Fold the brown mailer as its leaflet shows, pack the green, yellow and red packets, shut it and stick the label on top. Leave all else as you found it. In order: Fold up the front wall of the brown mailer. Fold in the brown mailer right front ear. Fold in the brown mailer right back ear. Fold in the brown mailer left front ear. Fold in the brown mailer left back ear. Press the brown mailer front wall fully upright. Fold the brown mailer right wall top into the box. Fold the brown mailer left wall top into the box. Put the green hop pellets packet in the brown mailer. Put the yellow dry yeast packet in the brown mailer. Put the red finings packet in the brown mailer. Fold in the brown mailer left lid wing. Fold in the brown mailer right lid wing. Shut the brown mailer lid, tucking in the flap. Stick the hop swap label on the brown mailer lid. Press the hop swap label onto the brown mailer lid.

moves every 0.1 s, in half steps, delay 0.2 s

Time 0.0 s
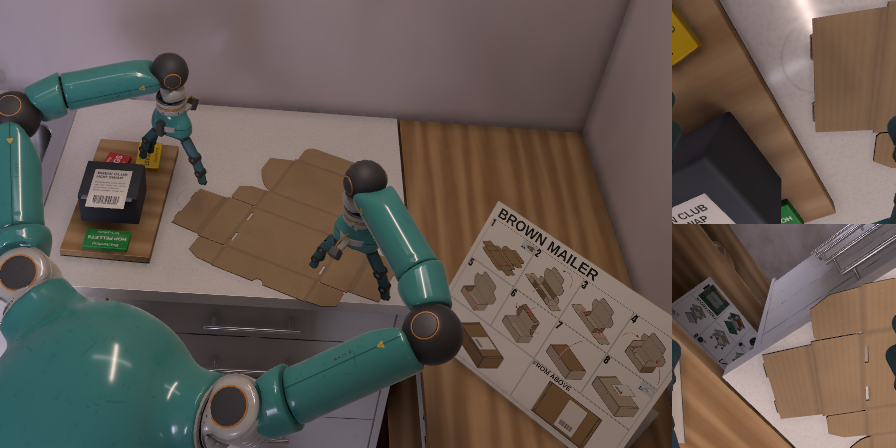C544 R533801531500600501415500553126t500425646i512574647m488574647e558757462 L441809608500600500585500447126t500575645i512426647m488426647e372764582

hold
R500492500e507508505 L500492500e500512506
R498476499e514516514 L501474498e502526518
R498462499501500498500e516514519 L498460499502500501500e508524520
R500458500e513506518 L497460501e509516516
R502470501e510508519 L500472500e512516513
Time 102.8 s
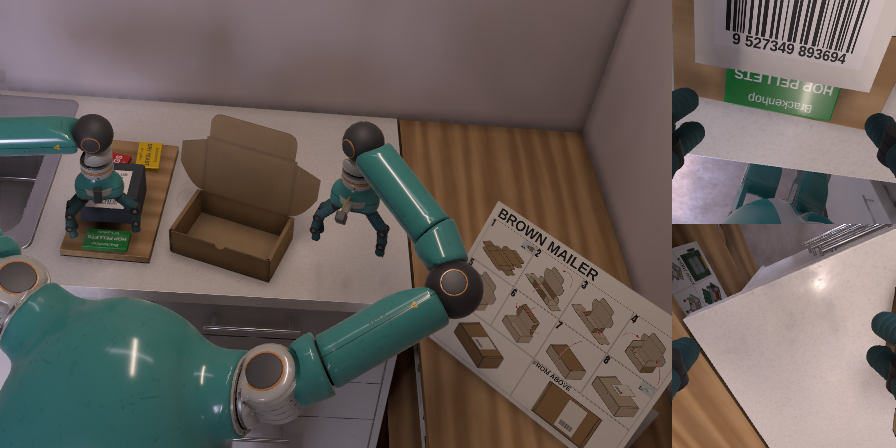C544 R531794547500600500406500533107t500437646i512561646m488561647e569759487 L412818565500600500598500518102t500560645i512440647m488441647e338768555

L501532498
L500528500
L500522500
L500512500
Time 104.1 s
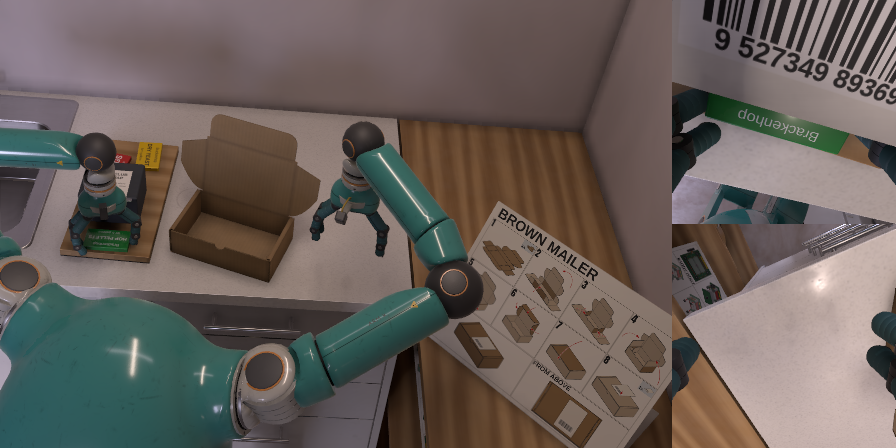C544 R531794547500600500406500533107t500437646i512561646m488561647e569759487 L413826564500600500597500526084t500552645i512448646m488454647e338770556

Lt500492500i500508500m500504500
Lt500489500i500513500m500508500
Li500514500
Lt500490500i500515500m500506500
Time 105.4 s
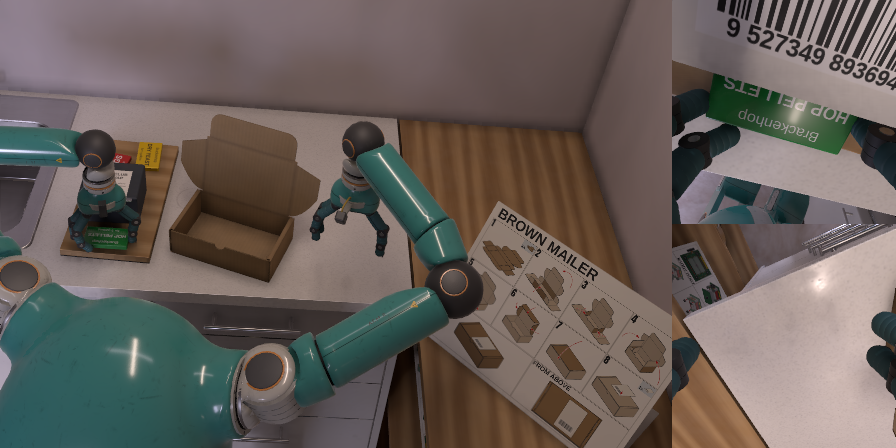C544 R531794547500600500406500533107t500437646i512561646m488561647e569759487 L413822563500600500597500526076t500550645i512449646m488465646e339767555

L564440494500506500500
L583466507500512500500
L593488515503516499500
L597498519503518499500
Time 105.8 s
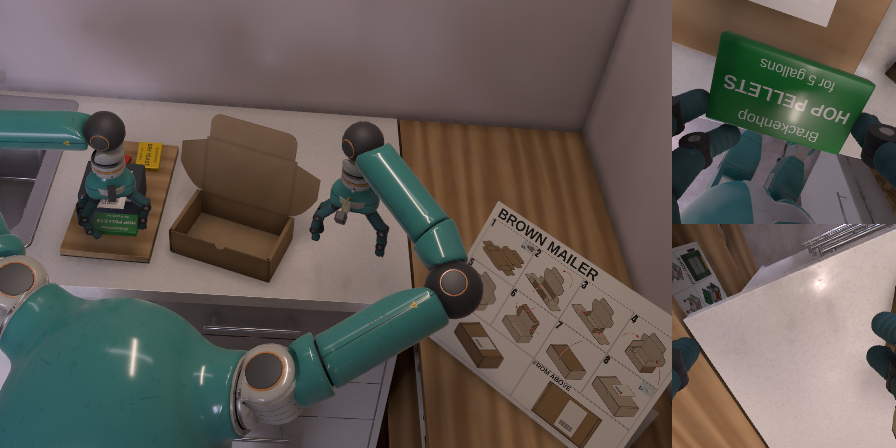C544 R531794547500600500406500533107t500437646i512561646m488561647e569759487 L423807559500600500597500522076t500550645i512449646m488465646e352762563

L597500519503518499500e596494534
L596502518504518500500e592490523
L597502519505518498500
L597502519503516497500
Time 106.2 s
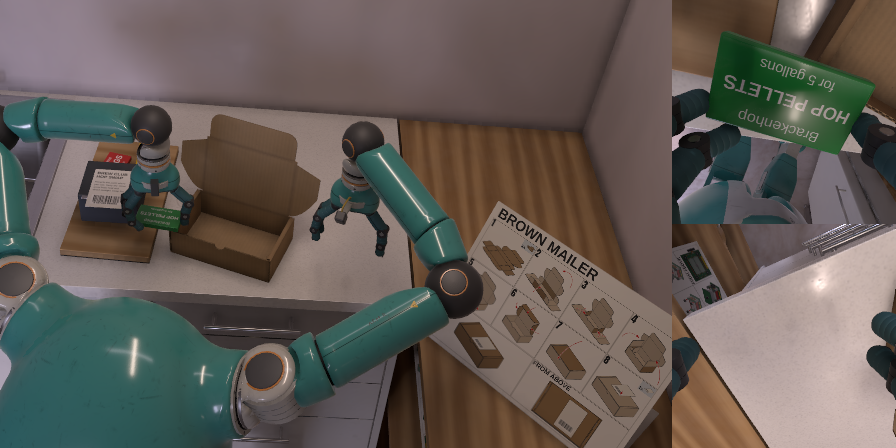C544 R531794547500600499406500533107t500437646i512561646m488561647e569759487 L444806563500600502600500509076t500550645i512449646m488465646e373761571

L592508517503516499500
L581532513503514499500
L565558509503510499500
L540576506503506499500
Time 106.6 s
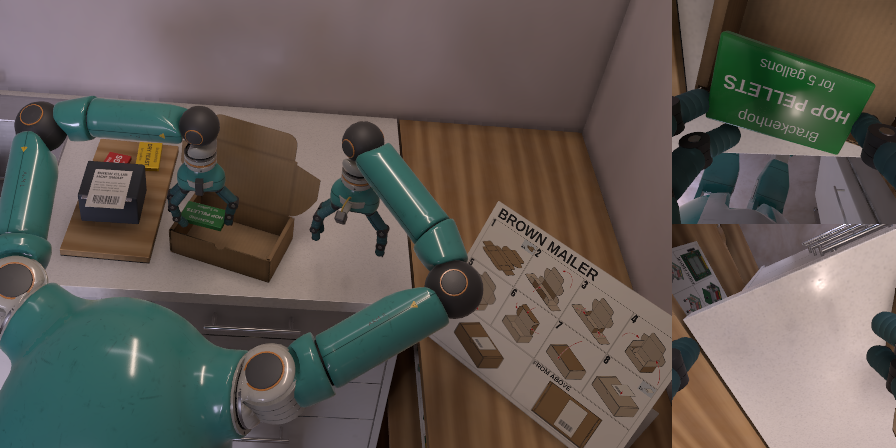C544 R531794547500600500406500533107t500437646i512561646m488561647e569759487 L467809567501600504600499495076t500550645i512449646m488465646e393763574

L522584504
L510572502
L507552498
L504528500
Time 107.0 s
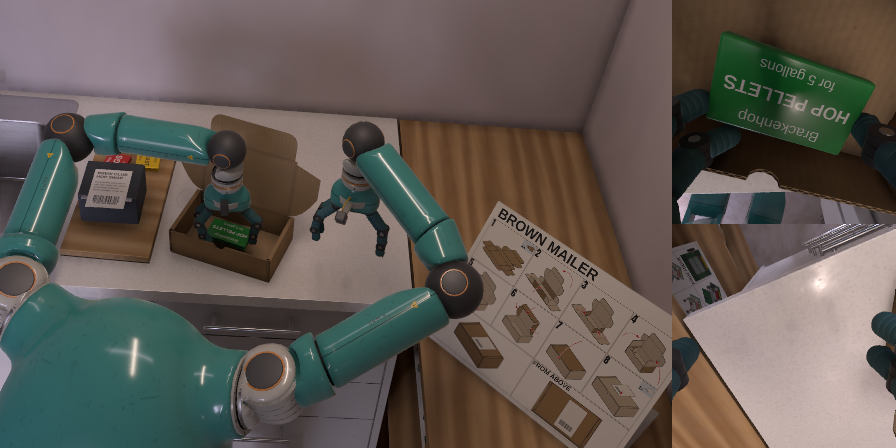C544 R531794547500600500406500533107t500437646i512561646m488561647e569759487 L473825568501600505600499493076t500550645i512449646m488465646e398772576

hold
L500500500
hold
Lt500492500i500513500
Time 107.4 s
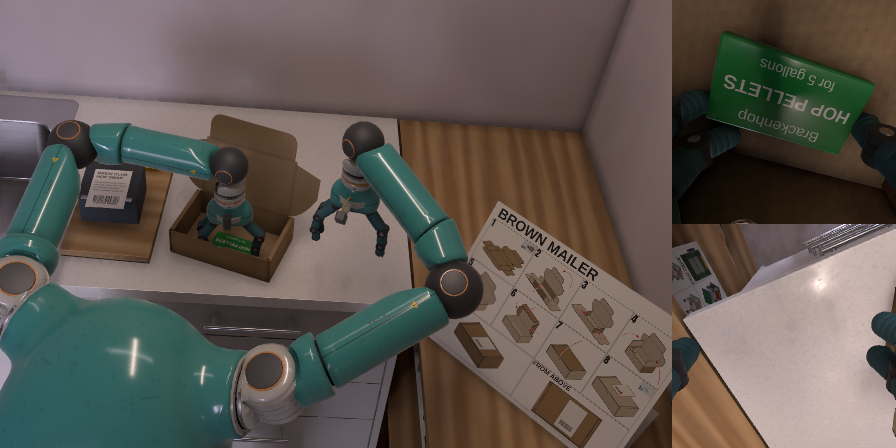C544 R531794547500600500406500533107t500437646i512561646m488561647e569759487 L474829568501600505600499493076t500550645i512449646m488465646e399774576

Lt500497500i500504500
Lt500501500i500499500m500499500
Lt500502500i500498500m500497500
Lt500503500i500497500m500496500
Lt500504500i500496500m500495500
Lt500510500i500490500m500477500
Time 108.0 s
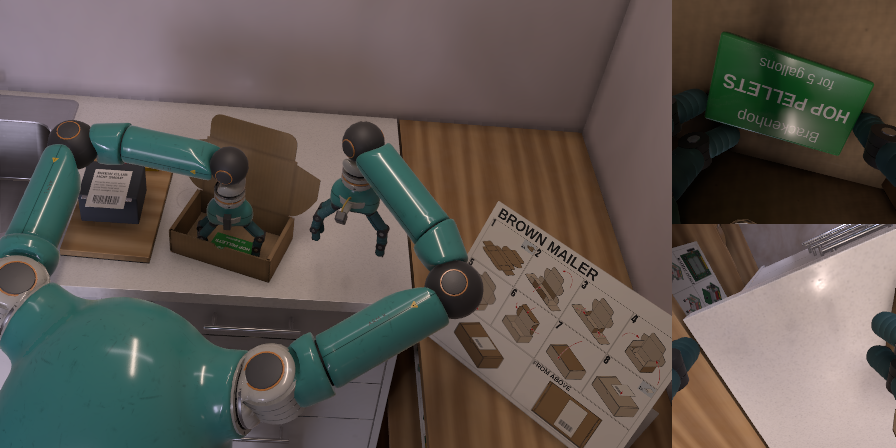C544 R531794547500600500406500533107t500437646i512561646m488561647e569759487 L474829568501600505600499493082t500553645i512445646m488463646e399774576

Lt500508500i500492500m500472499
Lt500504500i500497500m500472498
Li500502500m500484498
Lm500500501
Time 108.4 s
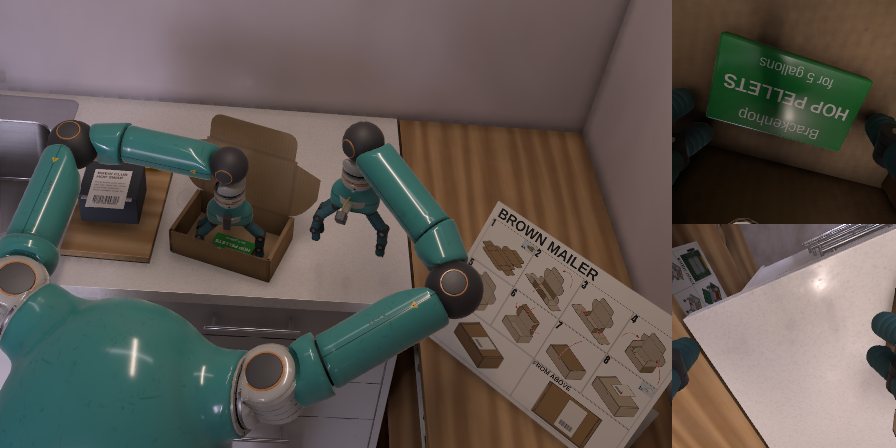C544 R531794547500600500406500533107t500437646i512561646m488561647e569759487 L474829568501600505600499493106t500561645i512438646m488437646e399774576

Lm500507502
L500494500m500508502
L499456497
L498416495e496452488
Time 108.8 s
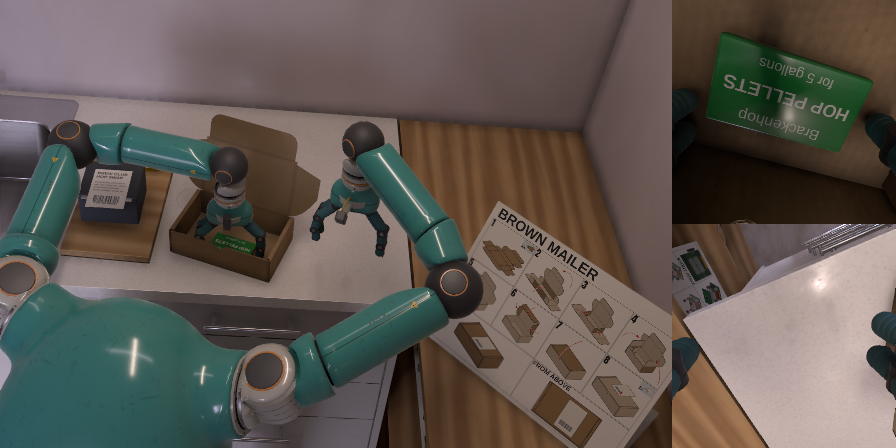C544 R531794547500600500406500533107t500437646i512561646m488561647e569759487 L474828568501600505600499493104t500561645i512440646m488439647e399774576

L489402496m500501500
L477410500500502500500
L449436511500508500500
L419464523499512502500
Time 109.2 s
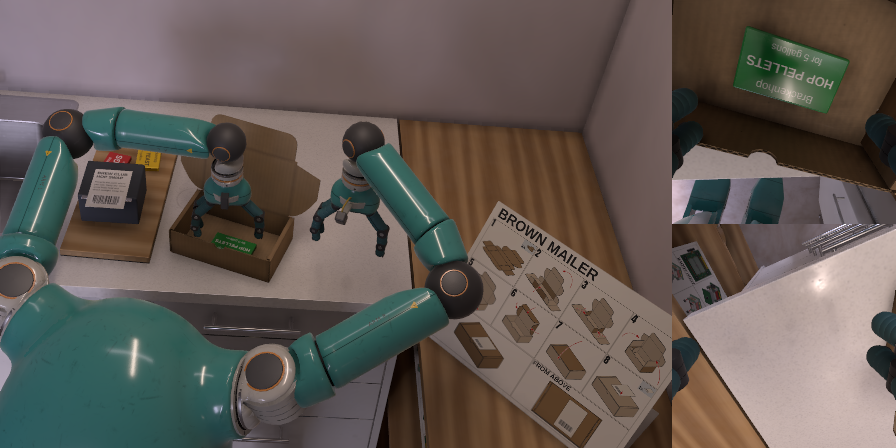C544 R531794546500600500406500533107t500437646i512561646m488561647e569759487 L472810568502600505600499492103t500561645i512440646m488440647e397764574

L404482528499514502500
L403490530499514502500
L403490530499516502500e405504486
L403490530499516502500e406500478
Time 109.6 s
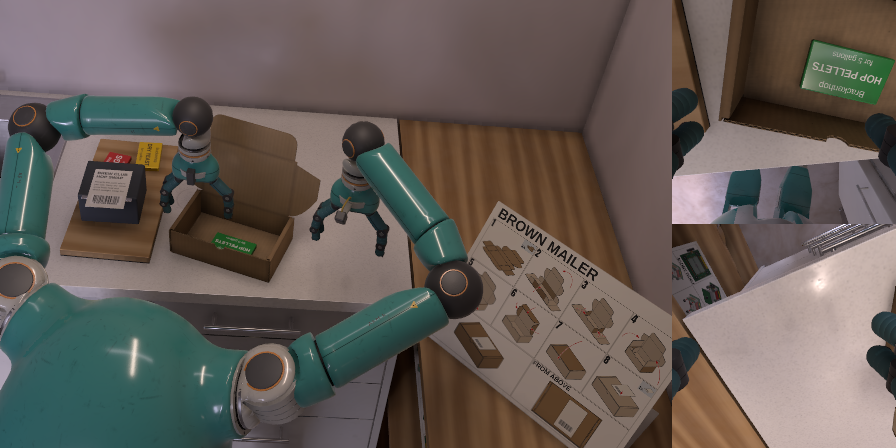C544 R531794547500600500406500533107t500437646i512561646m488561647e569759487 L452804573502600505598499482103t500561645i512440646m488440647e378764573

L406492535499518502500
L410494546501524503500
L433492560501534503500
L454496572499544502500
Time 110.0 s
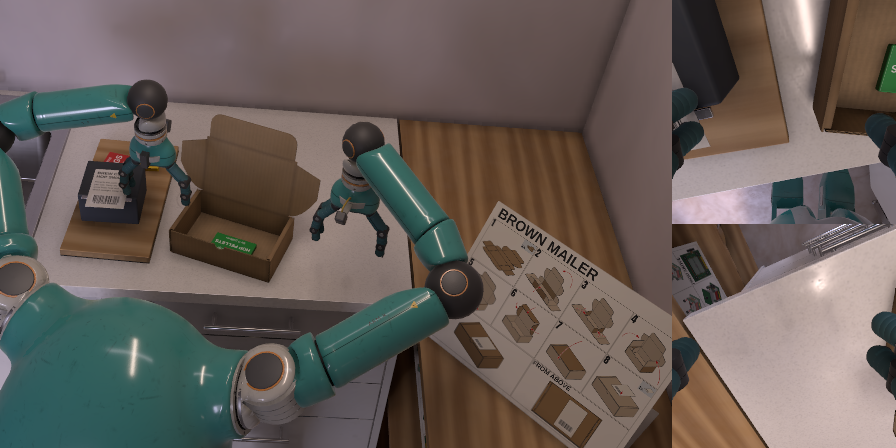C544 R531794547500600500406500533107t500437646i512561646m488561647e569759487 L430802583502600505593500464103t500561645i512440646m488440647e359765568

L475498578499550502500
L488500579499552504500
L497500578499552504500e529502513
L497500578499552502500e531490509
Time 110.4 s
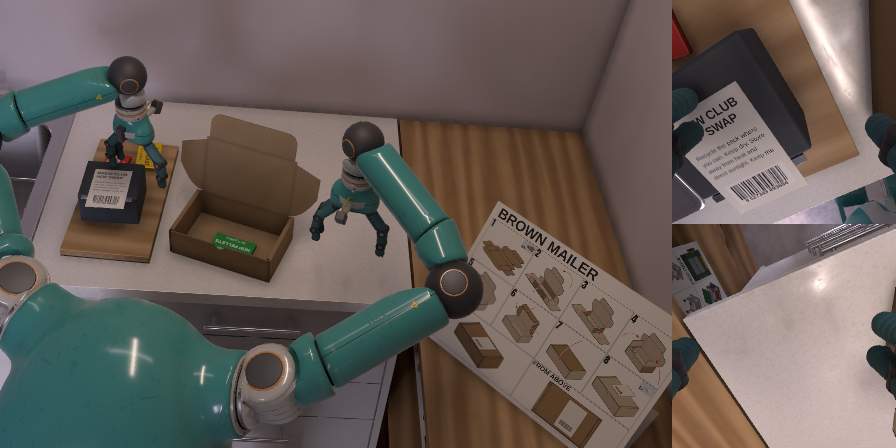C544 R531794547500600500406500533107t500437646i512561646m488561647e569759487 L425802598502600503577500437103t500561645i512440646m488440647e359768569

L497498578501552503500e536494511
L495498577501552503500e542498513
L495500577499552502500
L497500578499552502500
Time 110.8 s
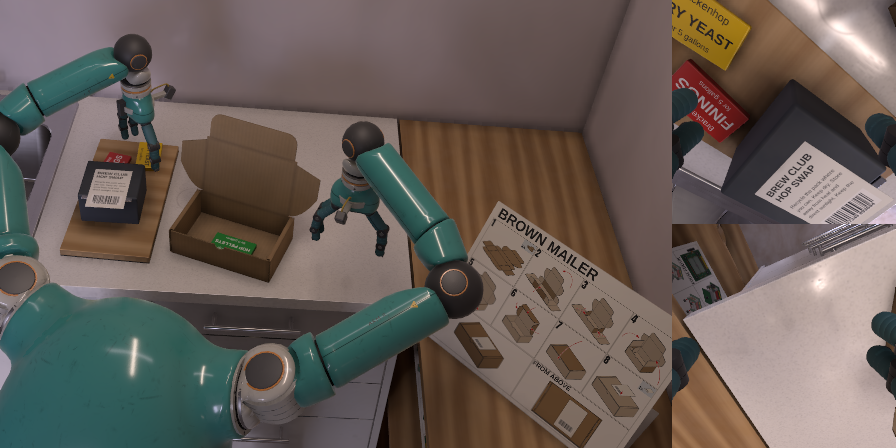C544 R531794547500600500406500533107t500437646i512561646m488561647e569759487 L424801617501600501543500410103t500561645i512440646m488440647e367767572

L497510578499552502500
L496522573501550503500
L496550550502534501500
L498568523502516501500
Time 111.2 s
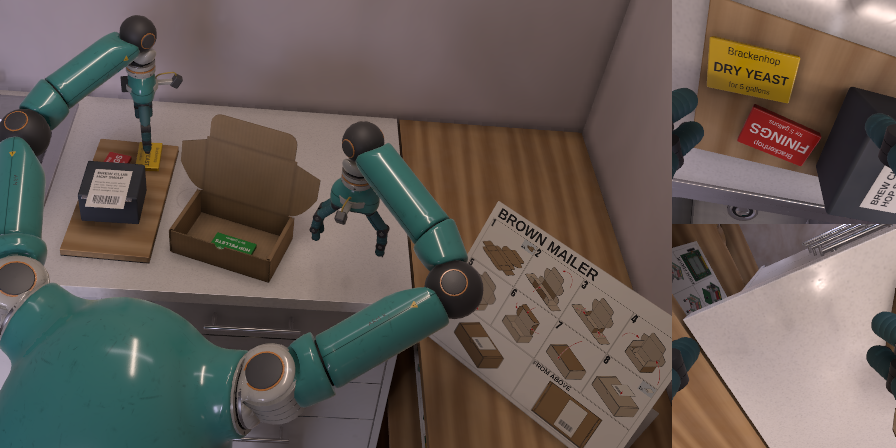C544 R531794547500600500406500533107t500437646i512561646m488561647e569759487 L424804632500600499511499401103t500561645i512440646m488440647e381768575

L499548508502506501500
L499516502
hold
hold
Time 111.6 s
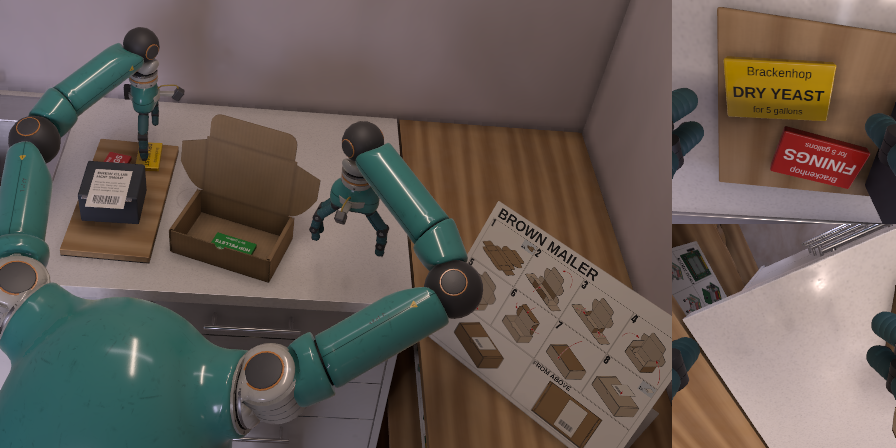C544 R531794547500600500406500533107t500437646i512561646m488561647e569759487 L423813635500600500503500400103t500561645i512440646m488440647e381773576

L500528504
L499556508500502500500
L498556506
L499538502
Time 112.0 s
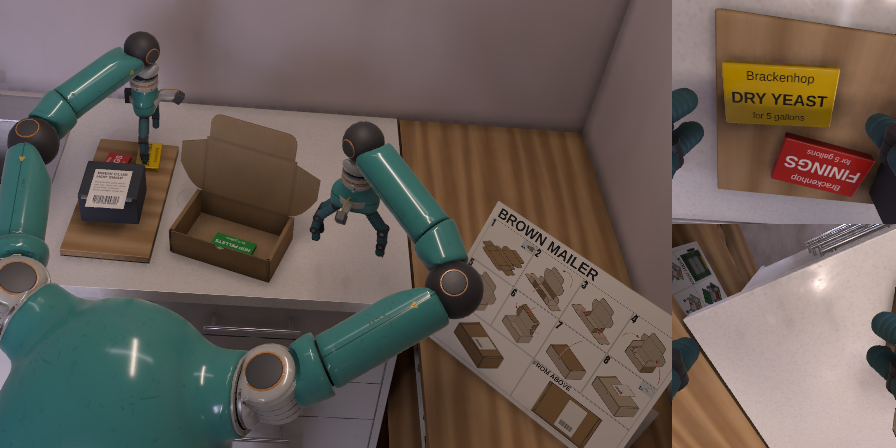C544 R531794547500600500406500533107t500437646i512561646m488561647e569759487 L424819636500600500503500400103t500561645i512440646m488440647e380776577

L500526500
L500522500
hold
L500504500
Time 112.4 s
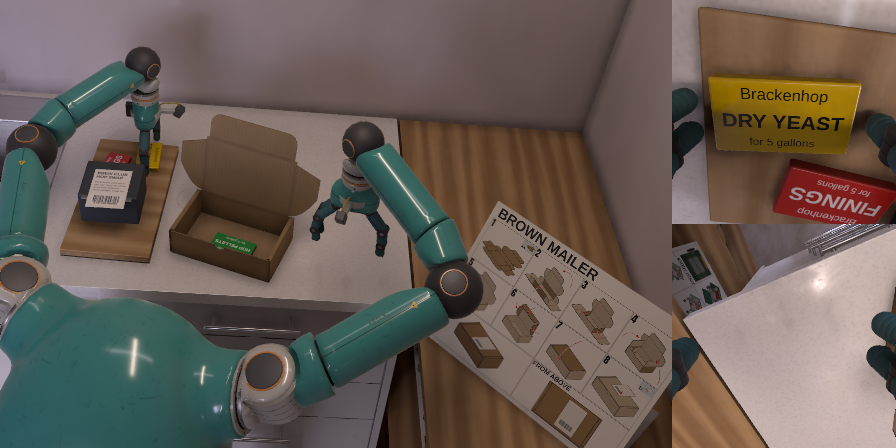C544 R531794547500600500406500533107t500437646i512561646m488561647e569759487 L423826636500600500503500400103t500561645i512440646m488440647e379779577

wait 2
L500502500t500492501i500510501m500507500
L500500500t500488501i500514501m500511500
Lt500489500i500513500m500511500
Lt500491500i500512500m500512500
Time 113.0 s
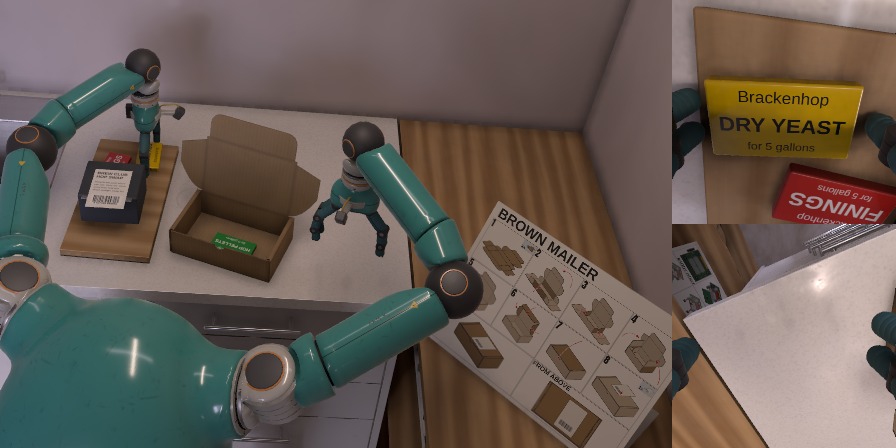C544 R531794546500600500406500533107t500437646i512561646m488561647e569759487 L423826636500600499503499400094t500557646i512447647m488445647e379779577

Lt500493500i500499500m500499500
Lt500503500i500502500m500502500
Lt500499501i500505501m500505501
Lt500496501i500510500m500509500
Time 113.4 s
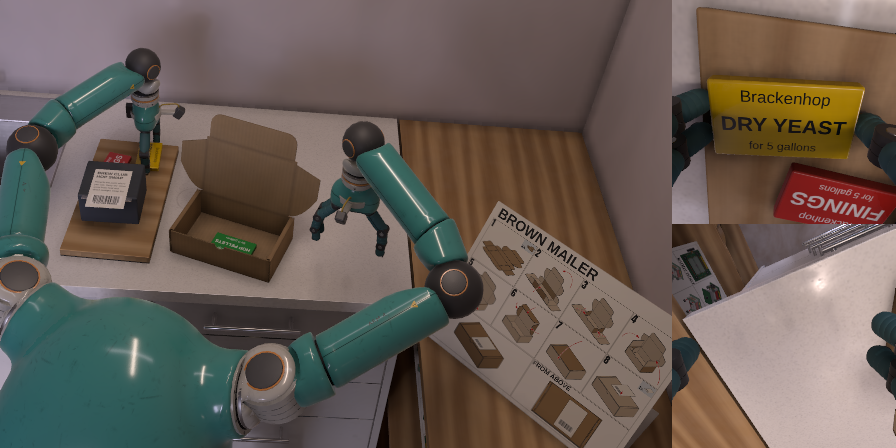C544 R531794547500600500406500533107t500437646i512561646m488561647e569759487 L423826636500600500503500400089t500553646i512448647m488446647e379779577

Lt500494501
hold
Li500508500
hold
hold
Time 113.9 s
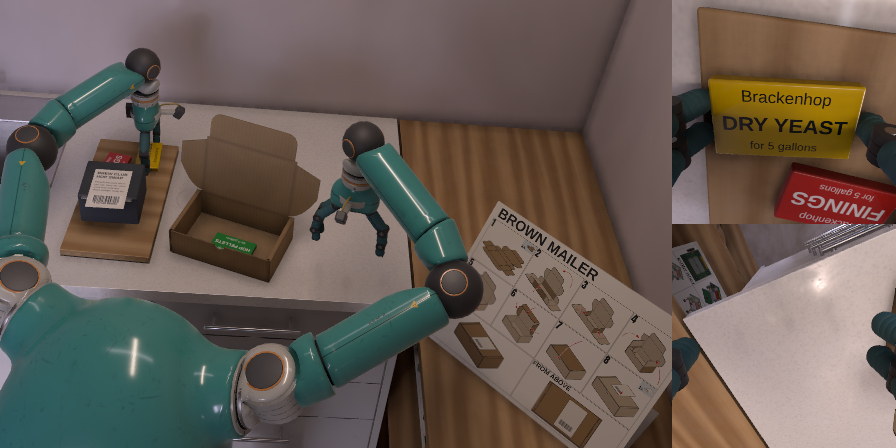C544 R531794547500600500406500533107t500437646i512561646m488561647e569759487 L423826636500600500503500400088t500553646i512449647m488447647e379779577

L501458498
L501414496
L503392493503496499500t500490500i500511500m500509500
L503402482500488500500t500489499
L503432456500472500500
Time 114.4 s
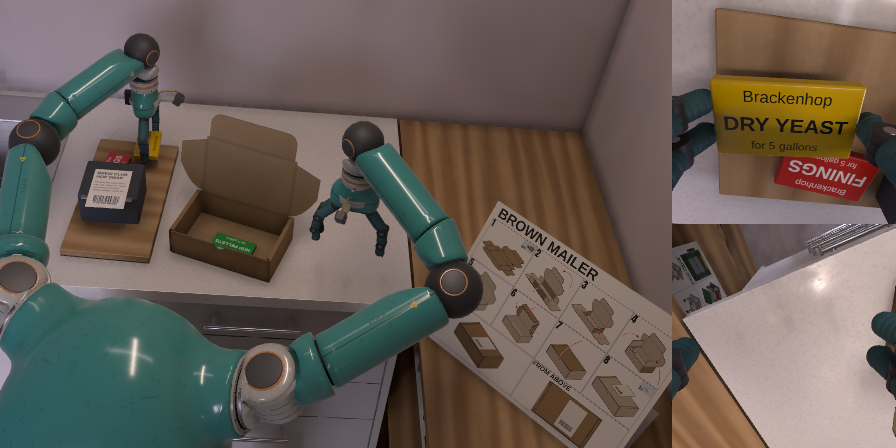C544 R531794546500600500406500533107t500437646i512561646m488561647e569759487 L424811635500600500504500400085t500553646i512451647m488451646e382772576

L504464431501458498500e438476483
L502484420501450498500e425476477
L504496416501448498500
L506502415501446498500
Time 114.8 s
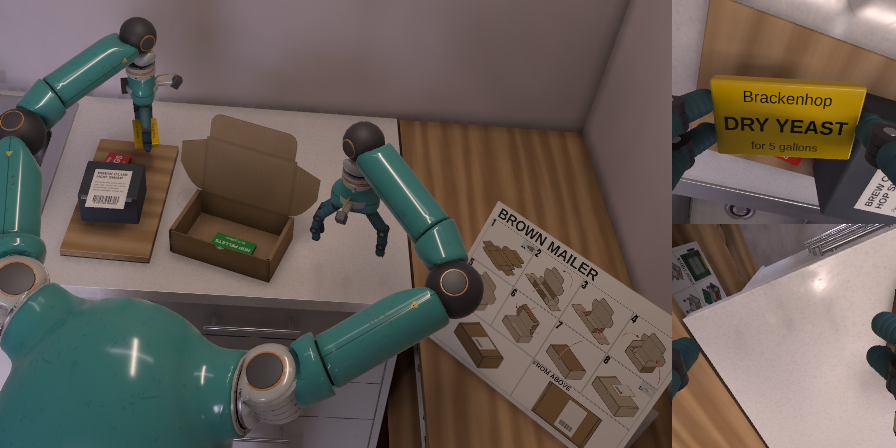C544 R531794547500600500406500533107t500437646i512561646m488561647e569759487 L424801623501600501531501405084t500552645i512451647m488451646e372766572

L506502415501446496500
L506502415500446496500
L505502417499448497500
L507502417499448497500
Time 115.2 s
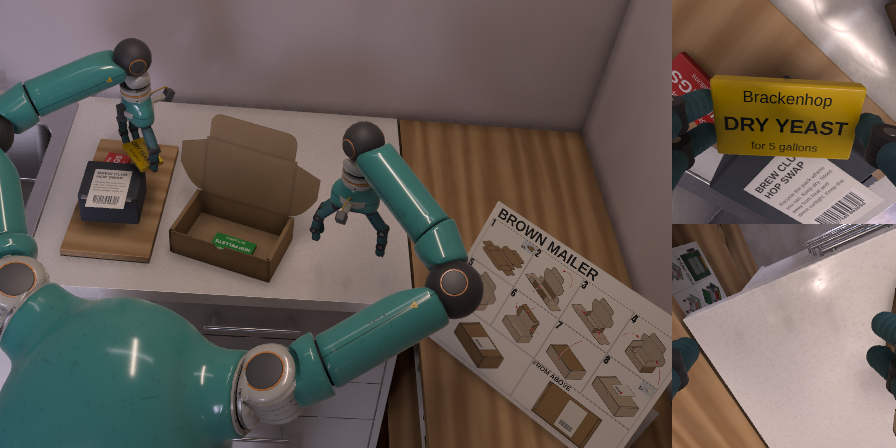C544 R531794547500600500406500533107t500437646i512561646m488561647e569759487 L425802604502600503566501425084t500552645i512451647m488451646e360764568

L512500417501448498500e478484483
L532502420501454498500e501478492
L556504425499462497500
L578508444499476497500
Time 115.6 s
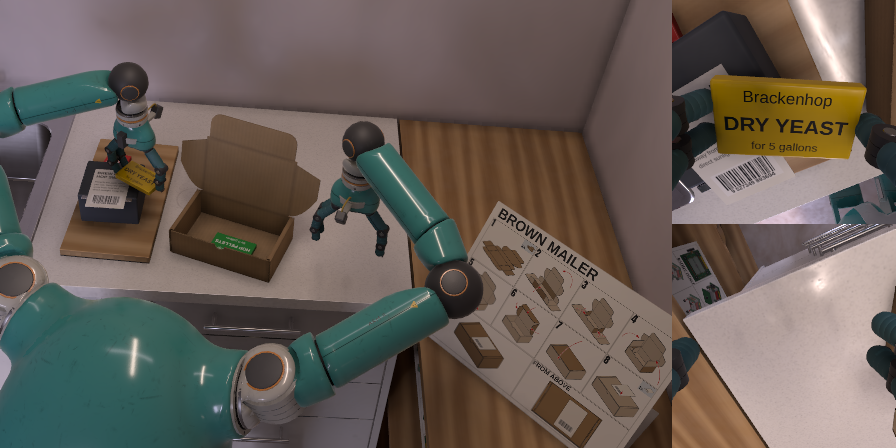C544 R531794547500600500406500533107t500437646i512561646m488561647e569759487 L428802586501600505589501454084t500552645i512451647m488451646e356761565

L592508464
L600510471
L600510471
L600510473e594490511
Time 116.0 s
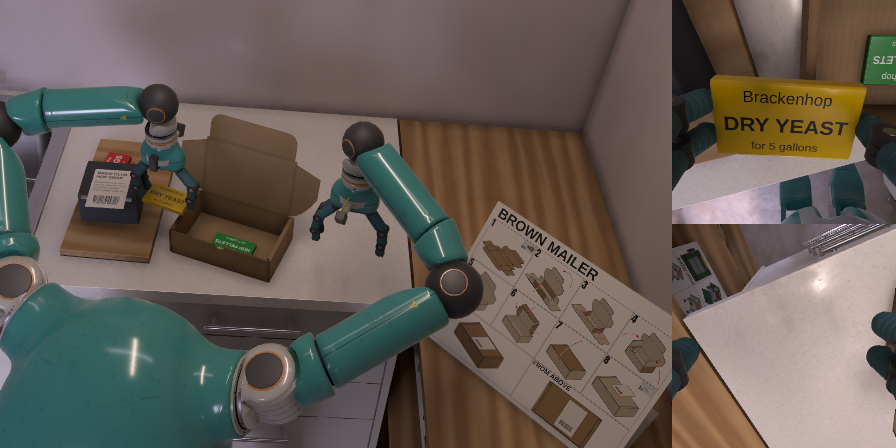C544 R531794547500600499406500533107t500437646i512561646m488561647e569759487 L447804576502600505593500463084t500552645i512451647m488451646e372759570

L597512474e594492505
L589530478e584504504
L574552485
L546570496
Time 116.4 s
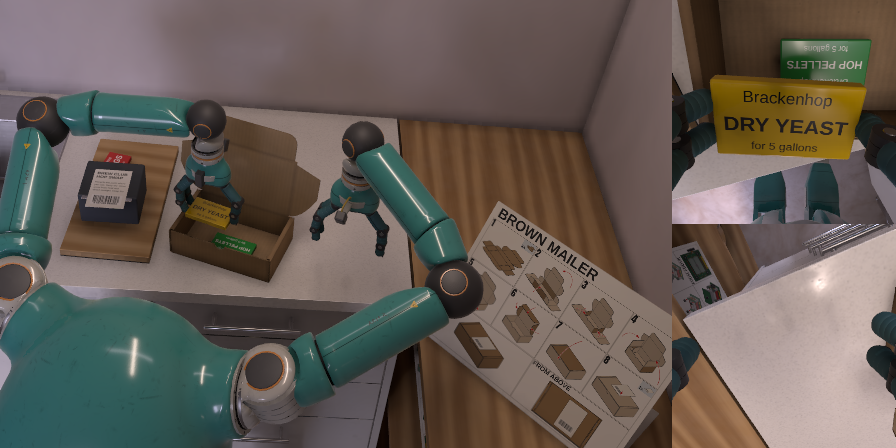C544 R531794546500600499406500533107t500437646i512561646m488561647e569759487 L468808570501600505593501463084t500552645i512451647m488451646e393758572

L519580505
L504570506
L500550504500500500500e500534511
L501526503
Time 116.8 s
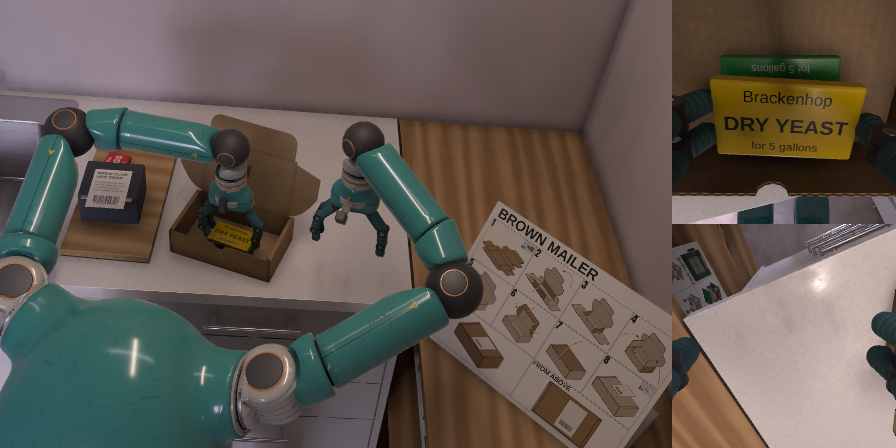C544 R531794547500600500406500533107t500437646i512561646m488561647e569759487 L475823570502600505593500463084t500552645i512451647m488451646e399766574

hold
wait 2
Lt500494500i500505500m500504500
Lt500501500i500500501m500500501
Lt500501500i500498500m500498500
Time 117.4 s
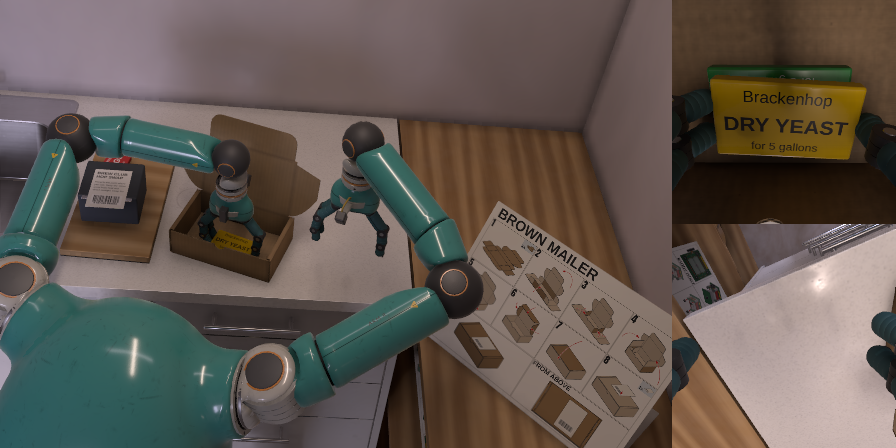C544 R531794547500600500406500533107t500437646i512561646m488561647e569759487 L475827570502600505593500463085t500553645i512451647m488451646e399769575

Lt500502500i500497500m500497500
Lt500503500i500496500m500496500
Lt500507500i500492500m500493500
Lt500505500i500494500
hold
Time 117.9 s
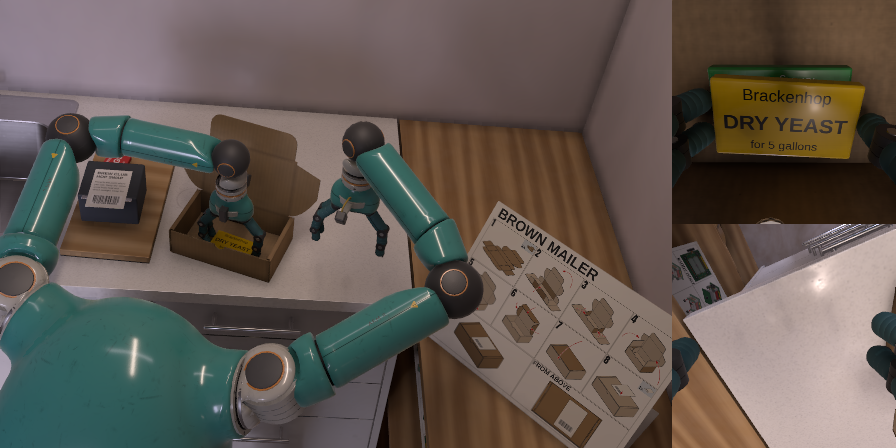C544 R531794547500600500406500533107t500437646i512561646m488561647e569759487 L475827570502600505593500463092t500556645i512447647m488447647e399769575

hold
hold
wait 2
L499478497
L498436495
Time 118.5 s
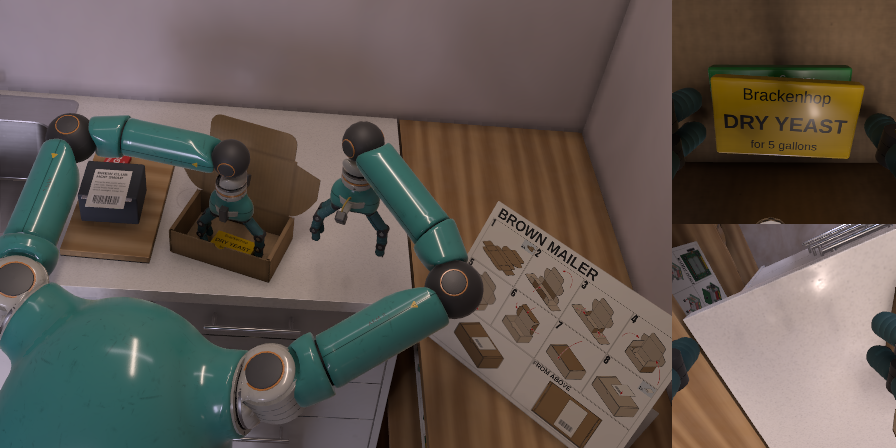C544 R531794547500600500406500533107t500437646i512561646m488561647e569759487 L475827570502600505593500463101t500560645i512442647m488442647e399769575

L489410496
L473412498500498500500
L449434506
L424462516500498500500
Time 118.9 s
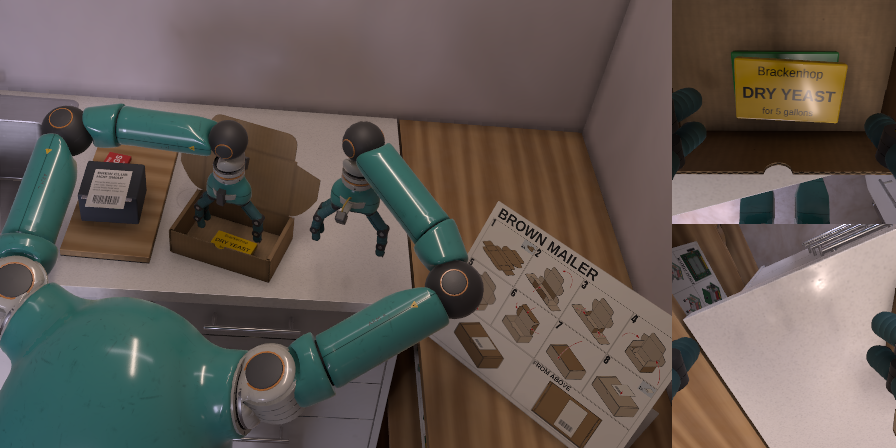C544 R531794546500600500406500533107t500437646i512561646m488561647e569759487 L472810569502600505593500464101t500560645i512442647m488442647e396761573

L408480523500496500500
L403490526e406496489
L401492525499498502500
L401492525499496502500
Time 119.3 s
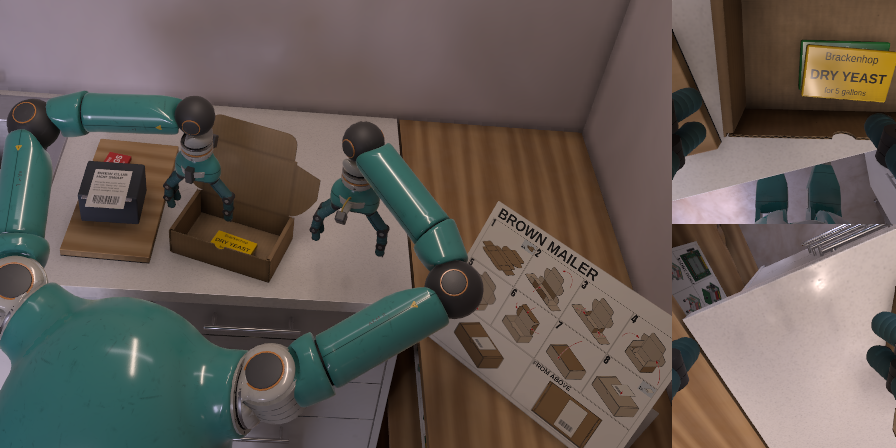C544 R531794547500600500406500533107t500437646i512561646m488561647e569759487 L453805574502600505594500466101t500560645i512442647m488442647e378760571

L404492528
L408492534498496499500
L414492547498494499500
L424494561499494502500
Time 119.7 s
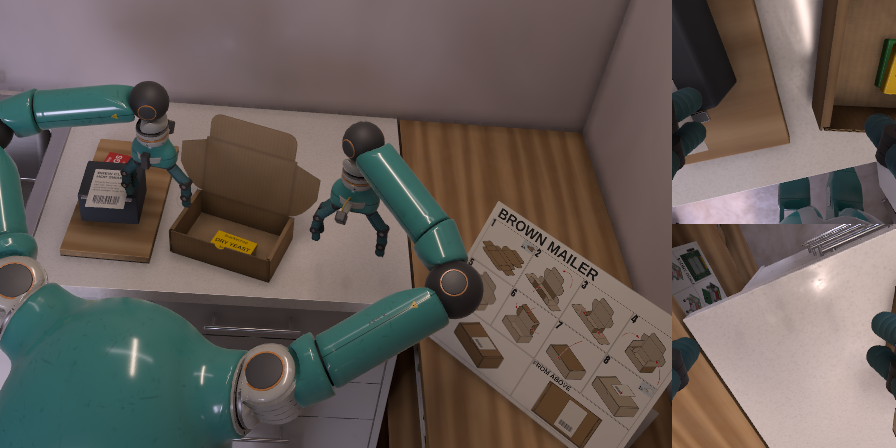C544 R531794547500600500406500533107t500437646i512561646m488561647e569759487 L432803581502600505595499468101t500560645i512442647m488442647e359762566

L435496576499494504500
L445498584497494503500e491504497
L451500586497494501500
L451498586497492501500
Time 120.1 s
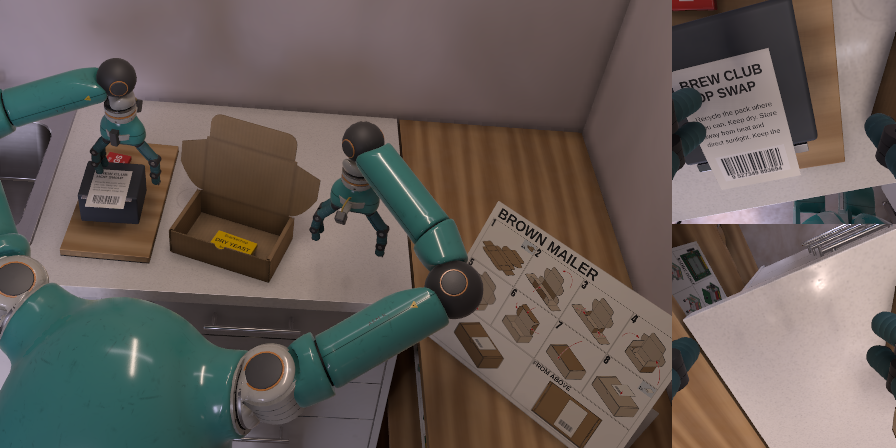C544 R531794547500600500406500533107t500437646i512561646m488561647e569759486 L416802599501600502596500473101t500560645i512442647m488442647e352764564

L451506586497492501500
L453516585497494501500
L465536566499496502500
L480562535
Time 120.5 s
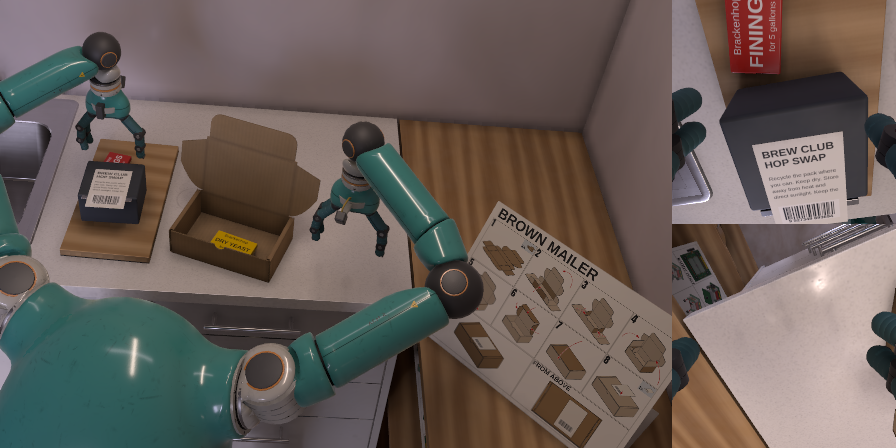C544 R531794547500600500406500533107t500437646i512561646m488561647e569759487 L406804617501600499598499478101t500560645i512442647m488442647e354766566

L493558512502498501500
L499528502
L500506500
hold
